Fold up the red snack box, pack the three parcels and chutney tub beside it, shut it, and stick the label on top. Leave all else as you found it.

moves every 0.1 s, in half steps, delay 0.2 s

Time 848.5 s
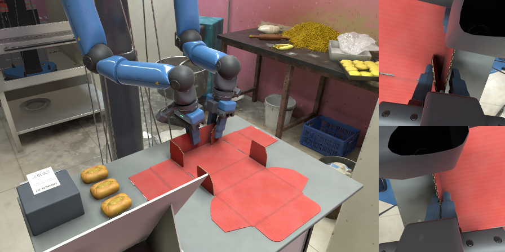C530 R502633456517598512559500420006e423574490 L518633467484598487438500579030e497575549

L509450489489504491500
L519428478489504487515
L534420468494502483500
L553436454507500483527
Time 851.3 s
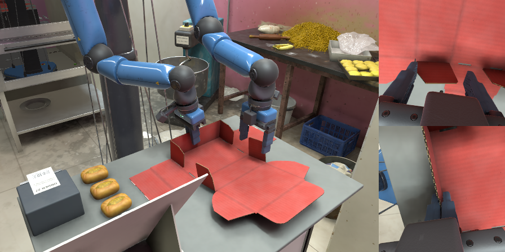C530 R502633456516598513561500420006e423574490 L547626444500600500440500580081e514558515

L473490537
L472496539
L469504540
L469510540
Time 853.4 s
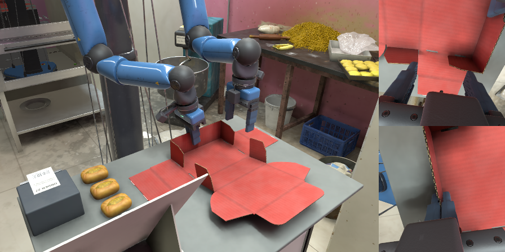C530 R502633456517598512559500420006e423574490 L537617457499600501440499580080e506568529

L536508451
L541512443
L538520448
L534528455
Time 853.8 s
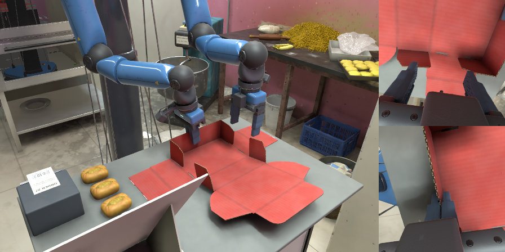C530 R502633456517598512559500420006e423574490 L542618450499600501440498580080e509565524

L530534462
L519538478
L508536493
L503522499
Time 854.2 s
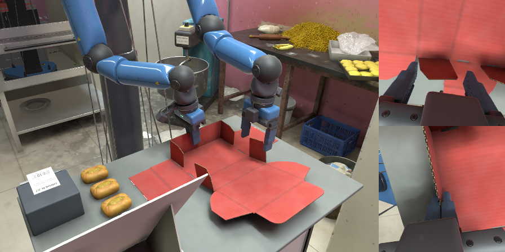C530 R502633456517598512559500420006e423574490 L548624441499600501440498580080e515556513

L500506500
hold
hold
L493502508
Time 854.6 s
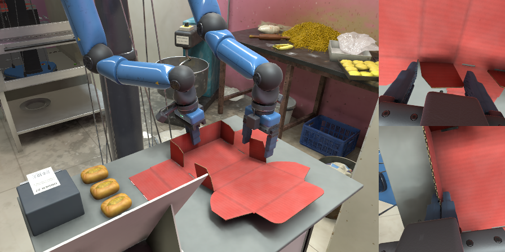C530 R502633456517598512559500420006e423574490 L549629440499600501440499580080e516554511

L489504517
L491502513
L494500506
L492490510
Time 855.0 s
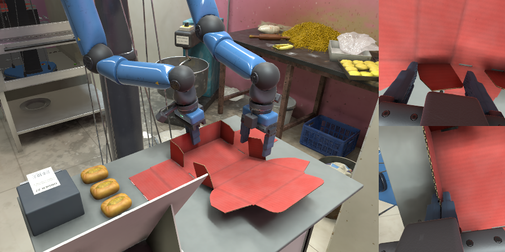C530 R502633456517598513560500420006e423574490 L548629442499600501440499580081e515556513

L485480519
L478476527
L476478530
L474484534
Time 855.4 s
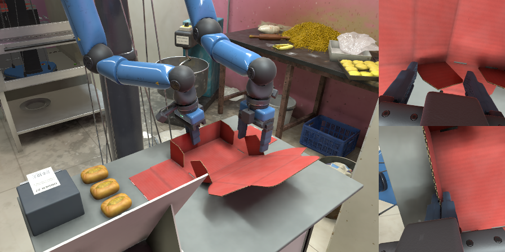C530 R502633456517598513560500420006e423574490 L546626445500600500440500580081e513559516

L472488535
L471494536
L471500536504500502500
L473506537
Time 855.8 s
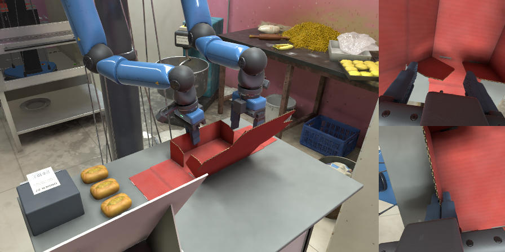C530 R502633456517598513560500420006e423574490 L540622452500600500440500580081e509565524

L474510534
L482512524
L491514513
hold
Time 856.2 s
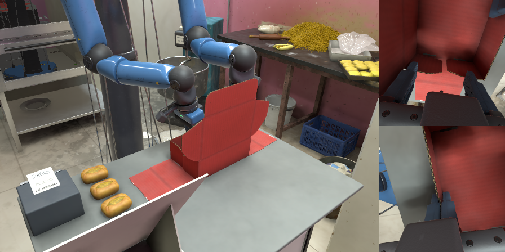C530 R502633456517598513560500420006e423574490 L535622459500600500440500580080e504569531

hold
R501500498500502500514
hold
hold
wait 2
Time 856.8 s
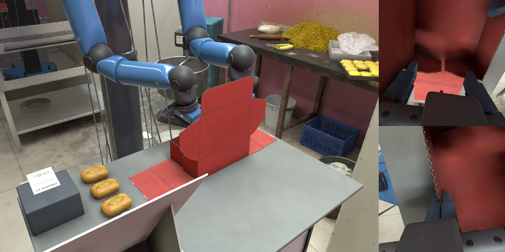C530 R502633456517598513560500420006e423574490 L535623459500600500440500580081e504570533

hold
R500494500498500499500
R496468500492498493500 L498510504
R489440496483500489500 L499510502
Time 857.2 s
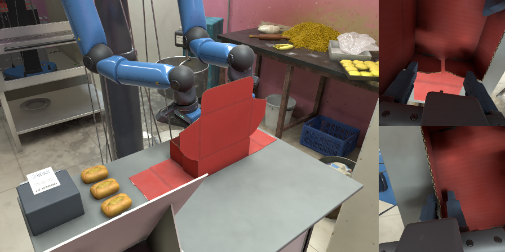C530 R502633456517598513559500420020e423574490 L535623459500600500440500580081e504570533

R477426483481510489500
R469430469484524491497
R463460455494538499500
R459490446504546505500 L499510502504500502503
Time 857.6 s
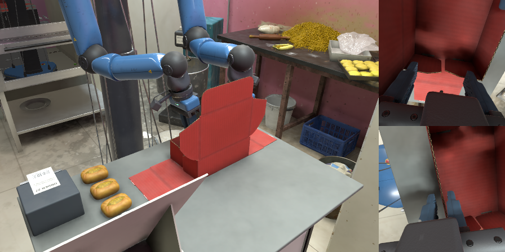C530 R499622455523597502557488419020e417576494 L535623459500600500440500580081e504570533

R457504442509550509500
R458506443509552509500
R458504443509552509495
R458504443507552508483 L500512500
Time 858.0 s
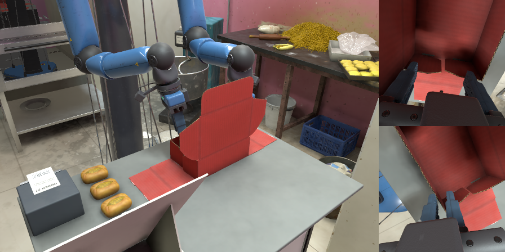C530 R490617444521598495528489405017e415576493 L535623459500600500440500580082e504570533

R460506444507550508500
R459506446509550509500
R458506443509552509500
R458504443507552508500
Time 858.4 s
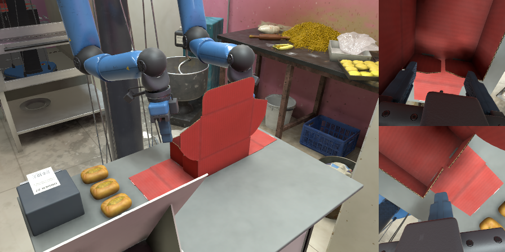C530 R481618432513599494490496401000e416575489 L535622459501600500440500580083e504570532

R459504446507550508500
R459506446507550508500
R460508444507552508500
R460516444507548508500
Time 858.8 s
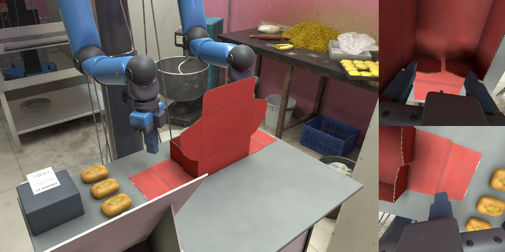C530 R471619420505600497452500412000e419574483 L535622459501600500440500580083e504570532

R469542449503532506500
R479564459501516503500
R487564470500506500500
R494552478
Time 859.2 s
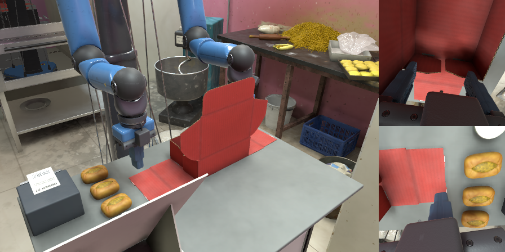C530 R463622410500600501427501432000e420571475 L535622459501600500440500580083e504570532

R499530490
hold
R503500499499500502500
hold
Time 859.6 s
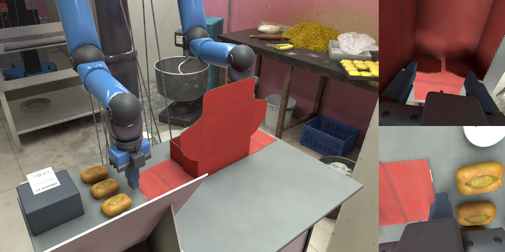C530 R460635404499600502424501435000e421570472 L535622459501600500440500580083e504570532

R501500498500500500500
R502504496
R502516496
R502526496
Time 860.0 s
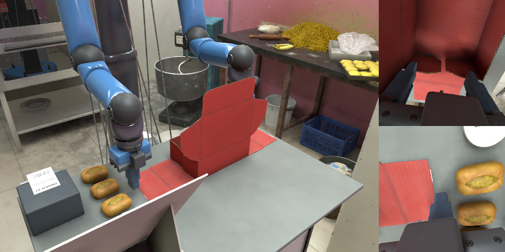C530 R460635404499600501424500435000e421570472 L535622459501600500440500580083e504570532

R501524498
R504518500
R509510505
R511502509
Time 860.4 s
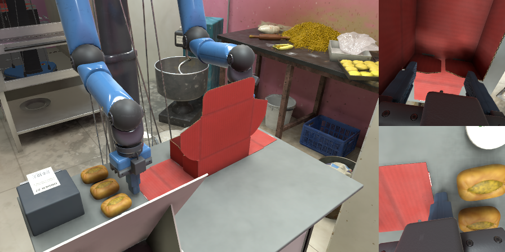C530 R460639404499600501424500435000e421570471 L535622459501600500440500580083e504570532

R509502505
R508500502
R506494501494500494500
R508484502488500489500
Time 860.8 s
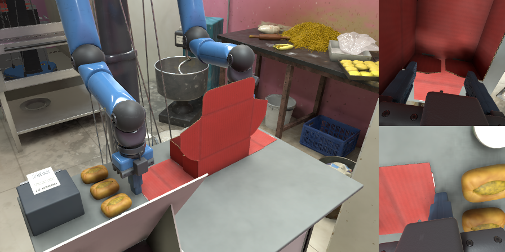C530 R461640405499600501424500436000e421570471 L535622459501600500440500580083e504570532

R509478505483500481500
R511472506478504479500 L499512502
R513470509480512482500
R515470510487518486514
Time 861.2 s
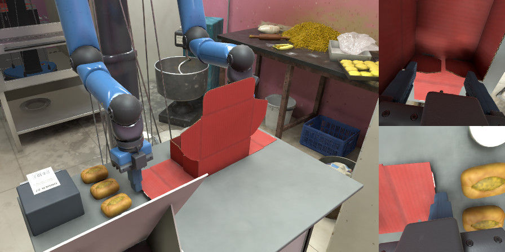C530 R462637405506600492423500436000e418573477 L535622459501600500440500580083e504570532

R512478507504508484500
R508488502517496477527
R506492501523492474500
R511494504523494474535
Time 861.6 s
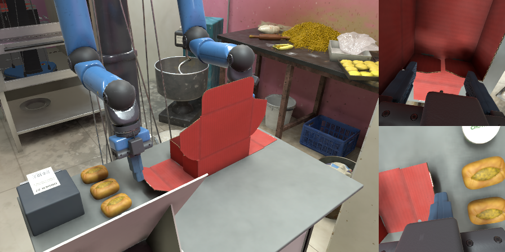C530 R464631407517597483418504443000e413575485 L534622459500600500440500580083e504570532

R518496510523496474500
R522490510523498474520
R525484514523498474500
R528482515523498474516
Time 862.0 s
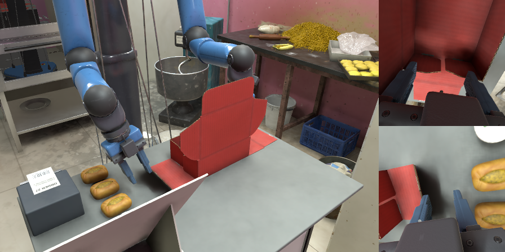C530 R466629408536593500424529442040e413574480 L535622459501600500440500580083e504570532

R537484520523498474500
R545486527525498475508
R552494531525498475500
R560504533522498476490
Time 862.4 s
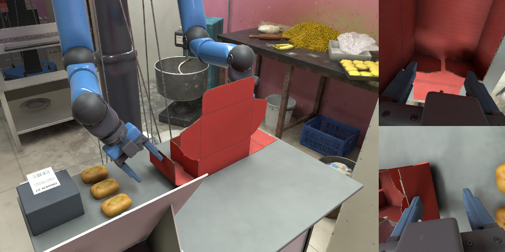C530 R472625412553583517433554448069e413573476 L535622459501600500440500580083e504570532

R561510534520498481500
R558510532513496489475
R553496529502496501500
R546482528492498514473
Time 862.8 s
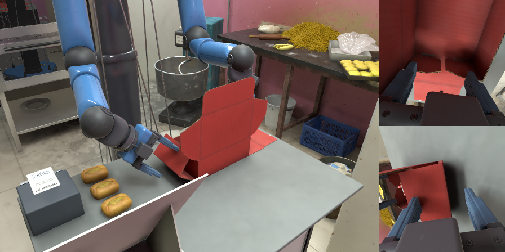C530 R482625418565570530444571457076e415572473 L535622459501600500440500580083e504570532

R538482526483500523500
R531490522480502523500
R518496512488502514500
hold
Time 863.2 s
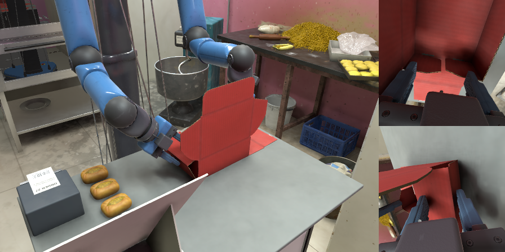C530 R494623425560575529440566454050e418572476 L535622459501600500440500580083e504570532

hold
R499502497500500500500
R501502498
hold
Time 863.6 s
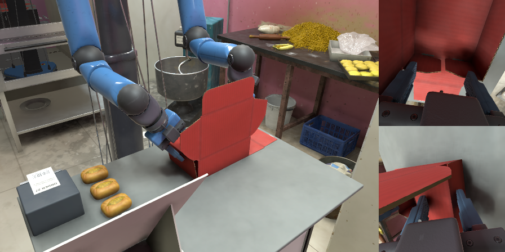C530 R496622427555580524436559451049e419573478 L535622459500600500440500580083e504570532

R504502500499500502500
R509504505491500513500
R516506509480502523497
R514510508477502526500
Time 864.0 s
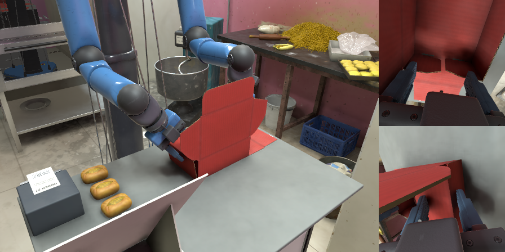C530 R496622427555580524436559451049e419573479 L535622459500600500440500580083e504570532

R508514502476502528495
R503514499476500528500
R502514496476500528496
R499518497477500529500
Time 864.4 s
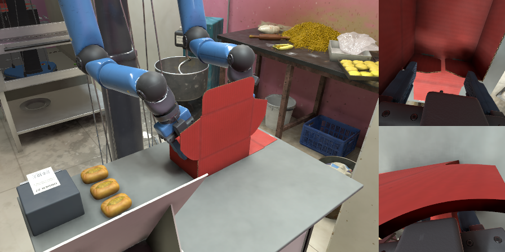C530 R499624429538592509426537444044e422573482 L535622459500600500440500580083e504570532

R501520498478500527500
R501514498487500516500
hold
hold
